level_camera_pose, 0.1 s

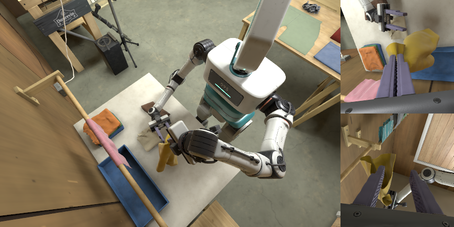R -44 919 277, 40 -44 -80, 90 0 44, 50. L -19 643 183, -31 90 29, 53 42 -74, 2. Base. Camera 1152, -3 91 42, 100 4 0
R489730319540456420590500544050 L495661296469590529553542426002 B500500500

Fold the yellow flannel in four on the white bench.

R489730319540456419590500544050 L495660296469590529553542426005
